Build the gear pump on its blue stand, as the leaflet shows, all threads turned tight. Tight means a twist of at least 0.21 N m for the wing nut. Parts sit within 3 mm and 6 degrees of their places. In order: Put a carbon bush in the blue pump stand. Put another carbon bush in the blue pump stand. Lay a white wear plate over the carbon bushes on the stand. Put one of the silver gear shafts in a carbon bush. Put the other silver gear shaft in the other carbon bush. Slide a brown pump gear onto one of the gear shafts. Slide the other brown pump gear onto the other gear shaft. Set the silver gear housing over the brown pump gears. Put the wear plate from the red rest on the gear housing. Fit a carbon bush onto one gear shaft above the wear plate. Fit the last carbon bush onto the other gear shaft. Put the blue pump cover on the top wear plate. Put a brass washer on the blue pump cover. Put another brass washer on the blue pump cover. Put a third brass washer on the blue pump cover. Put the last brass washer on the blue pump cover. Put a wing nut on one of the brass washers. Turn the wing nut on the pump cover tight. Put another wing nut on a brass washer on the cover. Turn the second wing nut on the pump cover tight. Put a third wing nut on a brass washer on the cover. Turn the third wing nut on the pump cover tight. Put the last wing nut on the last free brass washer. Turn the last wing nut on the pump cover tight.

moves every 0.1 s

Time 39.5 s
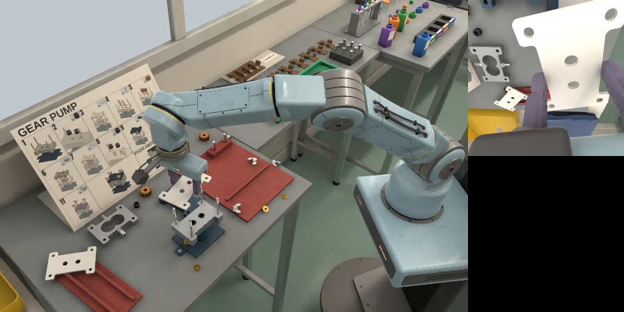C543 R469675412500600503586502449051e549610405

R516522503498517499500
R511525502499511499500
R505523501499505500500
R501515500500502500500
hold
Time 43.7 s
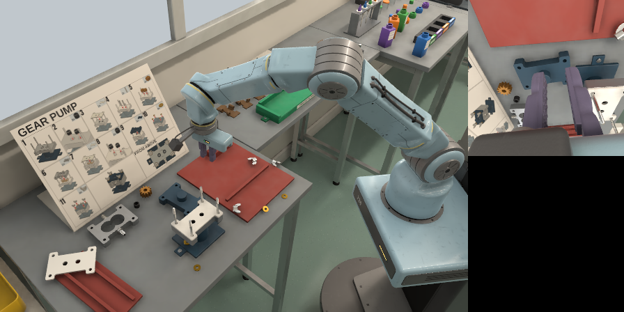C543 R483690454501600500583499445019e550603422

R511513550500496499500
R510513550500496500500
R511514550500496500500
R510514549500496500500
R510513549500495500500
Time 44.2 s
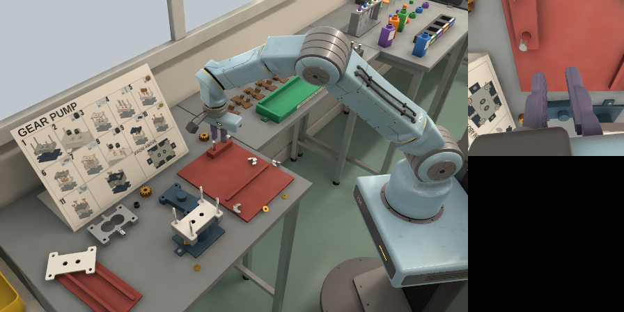C543 R489698481501600500587499452019e547606438

R509512546500495500500
R508510537
R506507525500498500500
R503503512
hold
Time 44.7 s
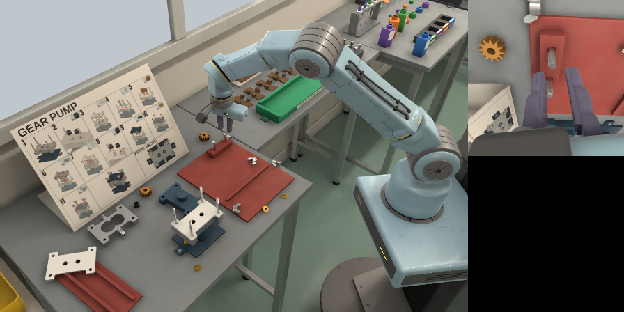C543 R493702495501600499590498456019e546609450

hold
R500502500501497500500
R500504500501494500500
R499506499500491500500
R499507499500490500500
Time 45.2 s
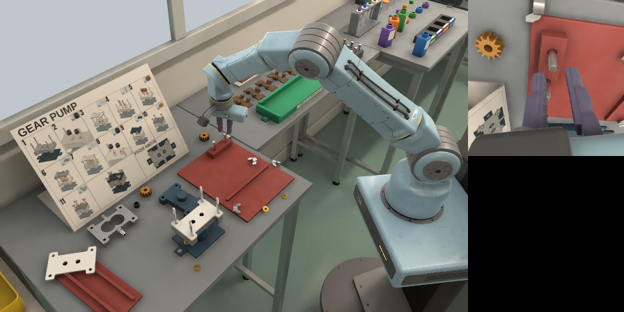C543 R492703495501600500594499466019e545609450

R500508499501492500500
R500509499501495500500
R500510499
R500511500
R501508500
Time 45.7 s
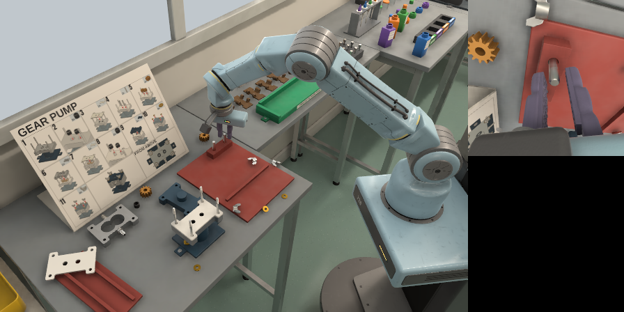C543 R492709495501600501596499472019e544611451

R502504500
hold
hold
R500500500500500500481
hold
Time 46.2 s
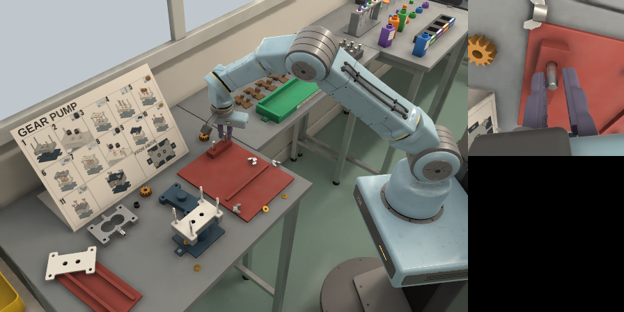C543 R493709495501600501596499472011e544611451

hold
hold
hold
R499500500
hold
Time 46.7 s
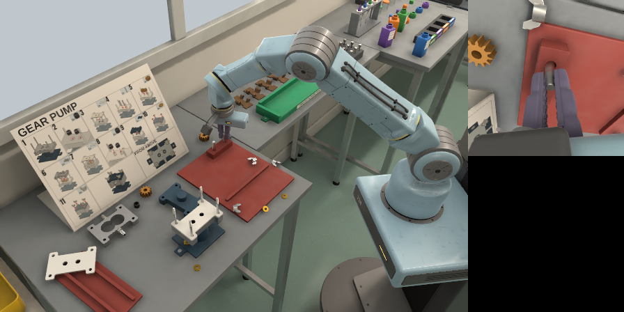C543 R493709495502600501596499471008e544611451

R499500500500500500500
hold
hold
hold
R499491500
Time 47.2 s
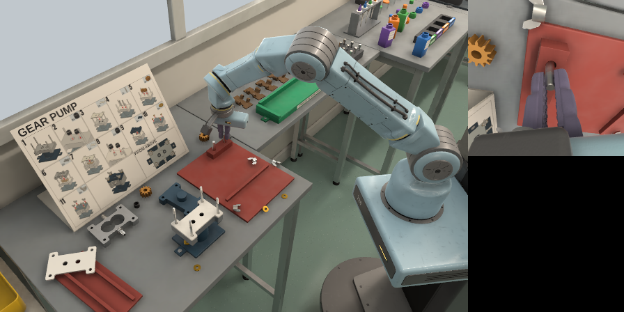C543 R493709495502600501596498471008e544612451

R499481500
R499470497
R498465492
R498463480500501500500
R496464467500502500500
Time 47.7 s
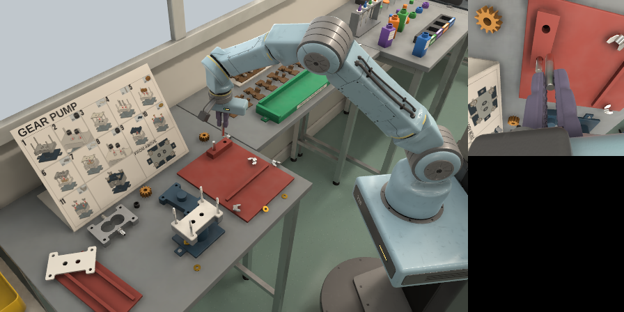C543 R492692488501600501596499471008e549604446

R494470458500503500500
R494476453500503500500
R494482450500503500500
R494484449500503500500
R493487450499503500500
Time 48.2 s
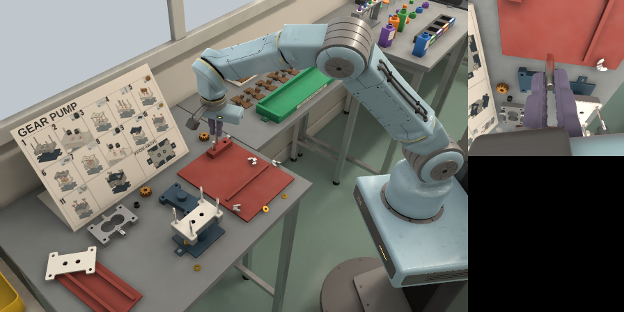C543 R488680462501600501594499465008e555597431

R493488449499503500500
R493487448500502500500
R493487448500502500500
R493490449500503500500
R493493448500503500500
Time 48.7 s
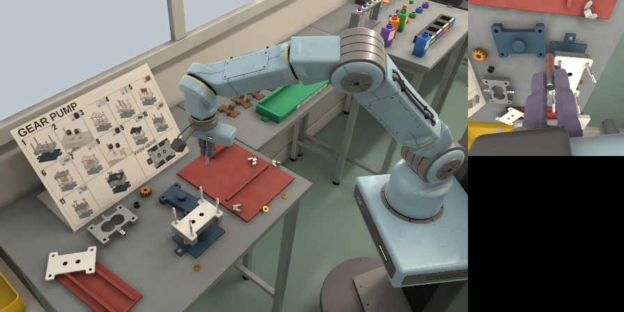C543 R483674434501600501592499460008e558596417

R493500447500503500500
R494510451499503500500
R495525459499502500500
R496536471
R498535484500501500500
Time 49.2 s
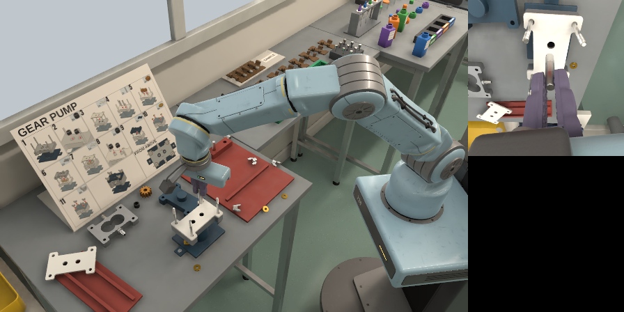C543 R480686412502600501590499457008e556603405

R499526495
R500513500
R500504500
hold
hold
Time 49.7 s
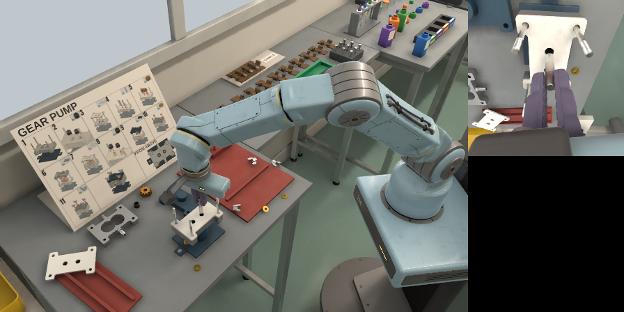C543 R480691412501600501590499456008e554606403

R500502501501500500500
R500504501
R500505500501500501500
R500505500
R500506500
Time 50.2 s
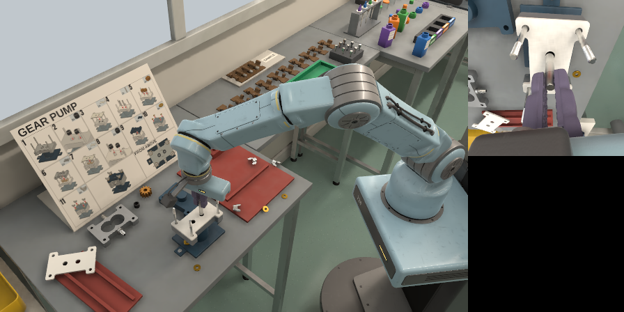C543 R480693412500600502590501456008e554606403

R500507500
R500508500
R500508500
R500508500
R500505500
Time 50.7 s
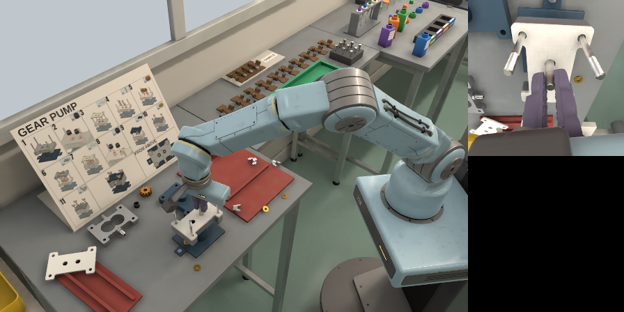C543 R480697412501600502590501456008e552608402

R500503500
hold
R500500500
hold
R500500500500500500510
R500500500500500500508
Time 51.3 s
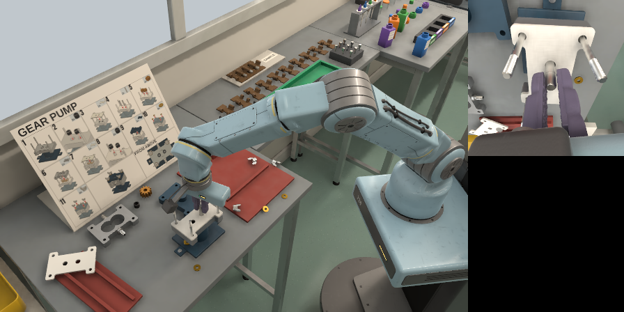C543 R480697412500600502590501456016e552608402

hold
hold
hold
R499495500
R498489501
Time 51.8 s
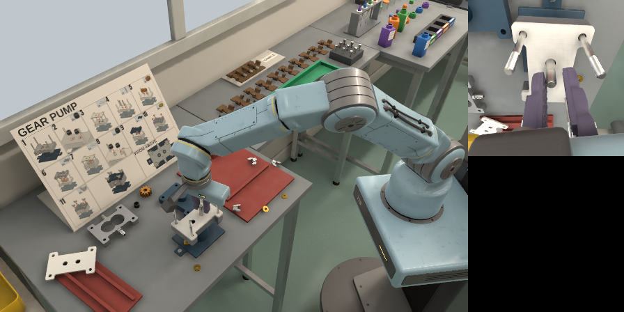C543 R480696412501600502590500456016e552608402

R499477504
R500468511500501500500
R501472527500503500500
R501482543500504500503
R502497551499505499500
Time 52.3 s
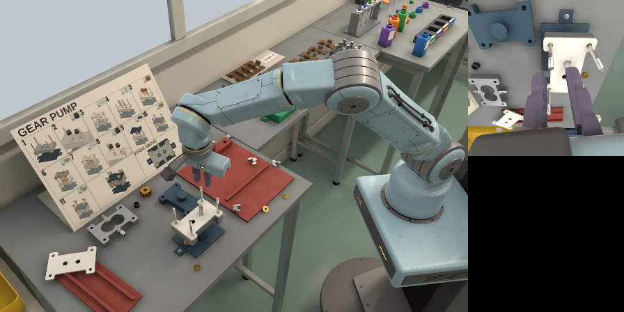C543 R480684426501600502588500452019e555602409

R503506553499506500500
R502513552500506500500
R502515552500505500500
R502517552499505500500
R503517552499505500500
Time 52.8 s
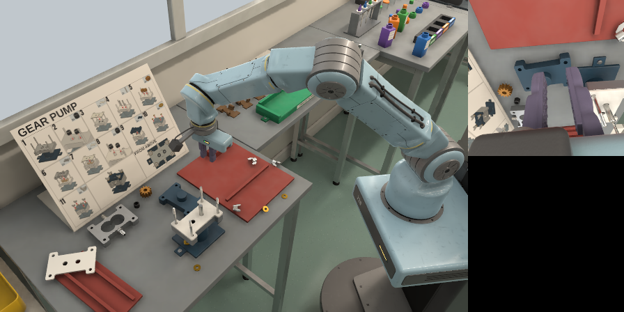C543 R482691454501600500582499443019e550604422

R502516551500505500500
R502516550500505500500
R502516550499505500500
R503516549499505500500
R502512539500504500500
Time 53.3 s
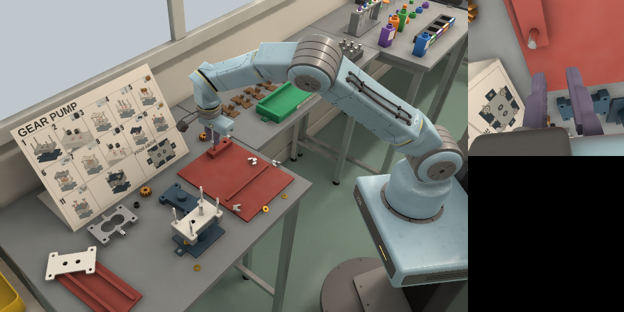C543 R484700481501600499576498436019e543610438

R501508526500503500500
R500504513
hold
hold
hold
hold
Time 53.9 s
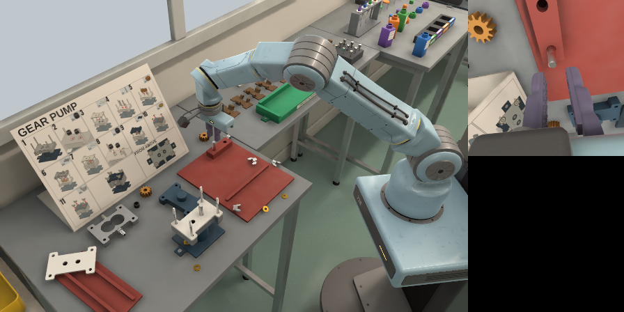C543 R484701486501600499575498434019e542613443

R500505500501498501500
R500510500501496501500
R500512500501496500500
R500511501
R500511500
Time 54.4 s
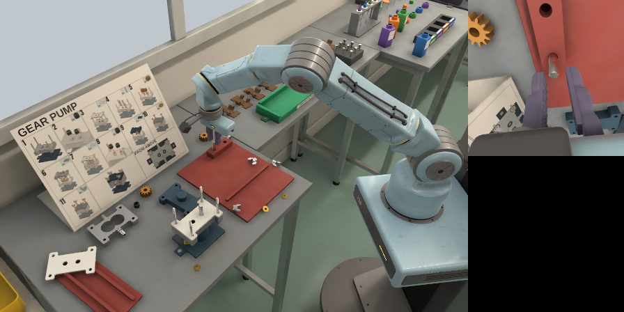C543 R484706486501600500578500438019e541614443

R500511500
R500508499
R501504499
hold
hold
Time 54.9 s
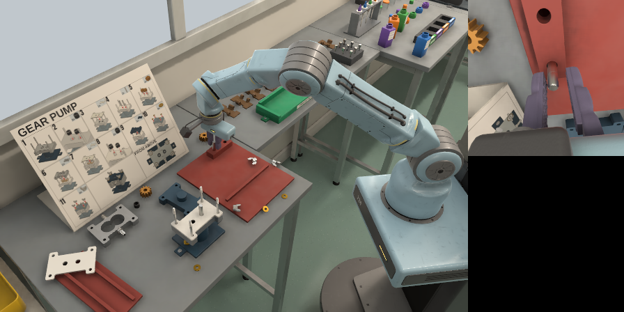C543 R485710486501600500578499438019e540616443

R500500500500500500481
hold
hold
hold
hold
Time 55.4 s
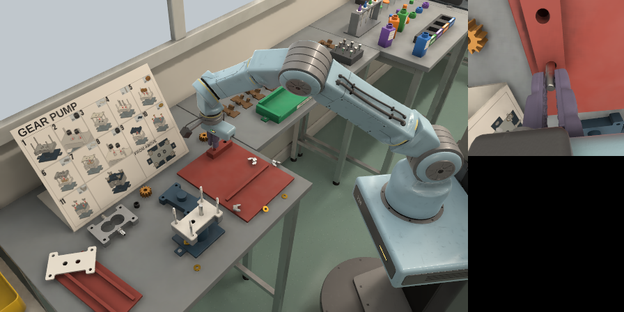C543 R485710486501600500578499438009e540616443

hold
hold
hold
R499490500
R499480499
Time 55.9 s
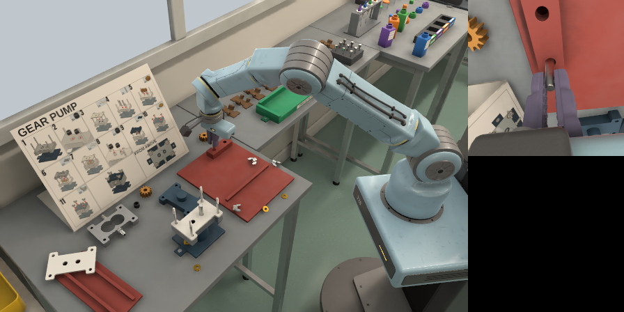C543 R485707486501600500578499438008e540615443

R499473492500499501500
R498472481500498501500
R497473466500497500500
R496477454500497499500
R494479449500496499500
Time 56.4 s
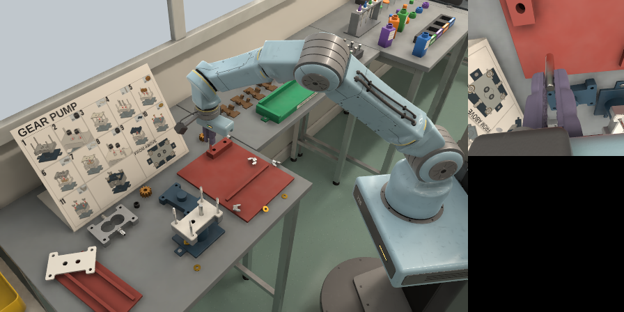C543 R483693469501600500581499441008e546607434

R495480449500496500500
R495480449500496500500
R495480448500496500500
R494480449500496500500
R495480450500496500500
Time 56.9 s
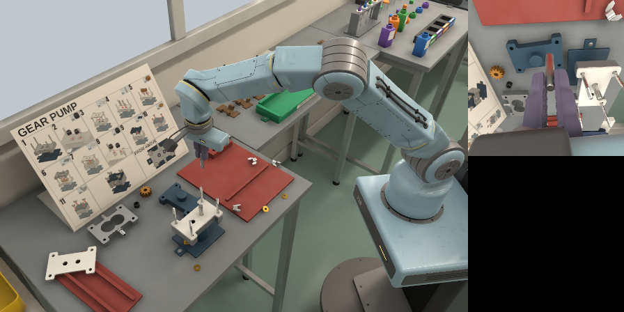C543 R479682441501600500585500448008e552602419

R495481449500496500500
R495484448500496500500
R495490448500496500500
R495500449500496499500
R495518456500496499500
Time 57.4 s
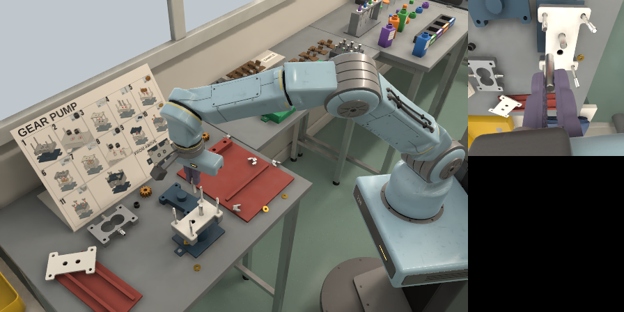C543 R476677413501600501589499454008e554603407

R496533466500497500500
R498534481
R500526493
R500514499
hold
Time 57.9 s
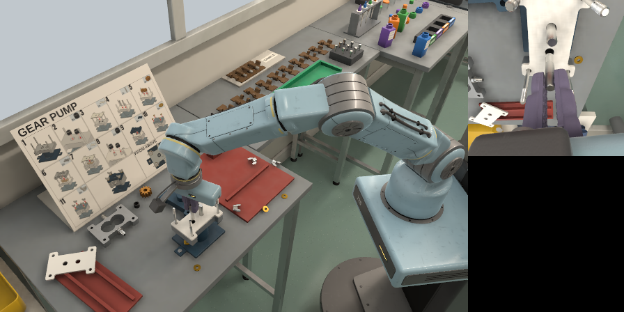C543 R475691406501600501590499456008e551610401

hold
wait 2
R500502500
R500505500500500501500
R500506500
R500505500
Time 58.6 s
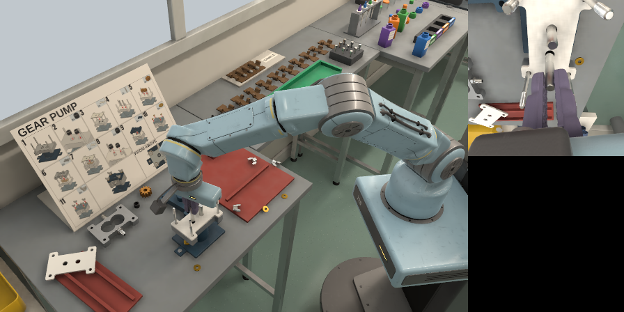C543 R475692406500600501590500456008e551610401

R499505500
R499506500
R500508500
R500509500
R500508500
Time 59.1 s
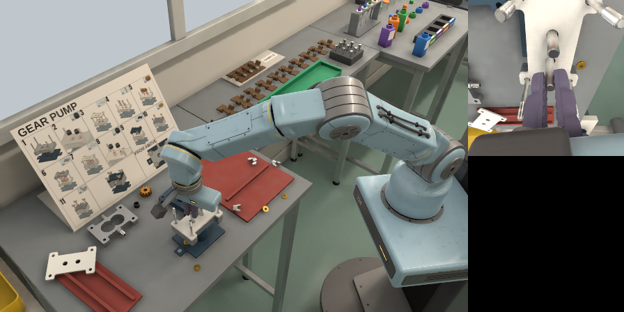C543 R475696406500600501590500456008e550612401

R500506500
hold
hold
hold
R500500500500500500510
R500500500500500500508
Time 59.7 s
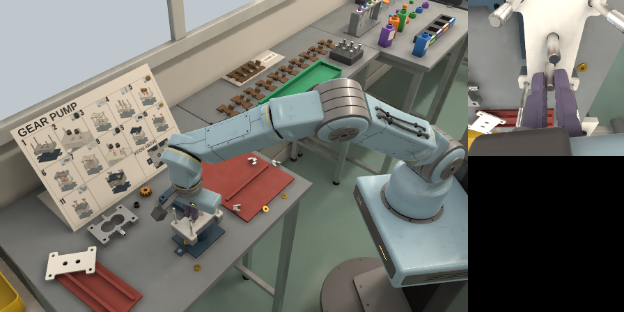C543 R475698406500600501590500456008e549612401

hold
hold
R500498500
R499493501
R498483503
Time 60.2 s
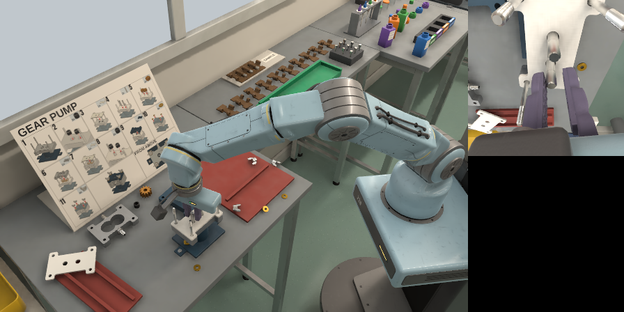C543 R475696406500600501590500456016e549612401

R498470506500498500500
R499468518500495500500
R499478536500491500500
R498493549500488500526
R497504553500486500500
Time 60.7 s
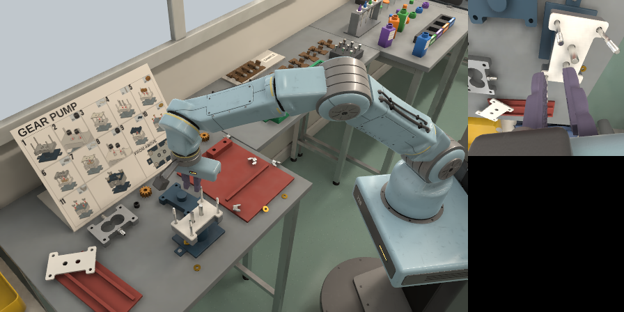C543 R474685421500600501595500468018e551606410

R498512553500486499500
R498517553500486499500
R497518552500486500500
R498518551500487500500
R498519552500487500500
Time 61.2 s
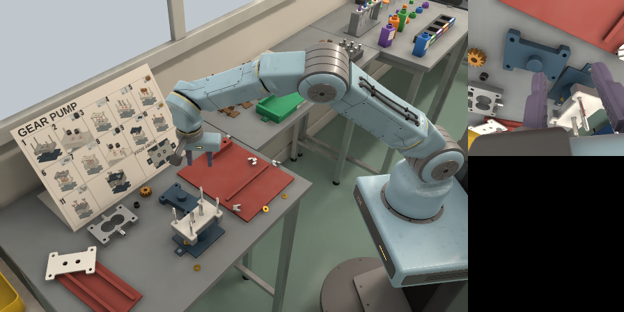C543 R474693449501600500600499494042e545609428

R497519552500487500500
R497518551500487500500
R498518551500486500500
R498518551501486500500
R498518551501487500500
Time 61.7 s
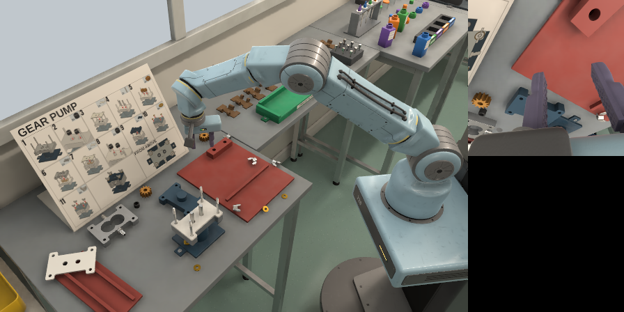C543 R473703477501600500598499520042e540617447

R498518552500487500500
R498518551500487500500
R498516544500489500500
R498512532500491500500
R499507520500495501500
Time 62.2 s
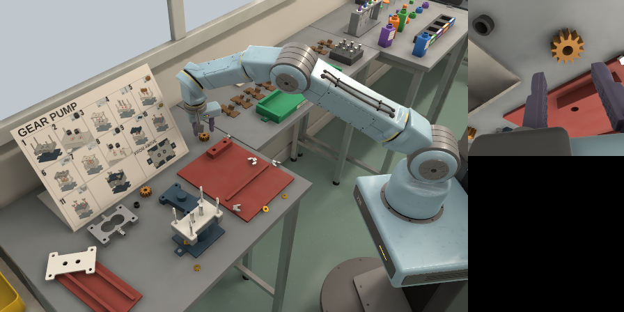C543 R472712502502600500591498541042e537629465

R500502508500498501500
hold
hold
hold
R500507499
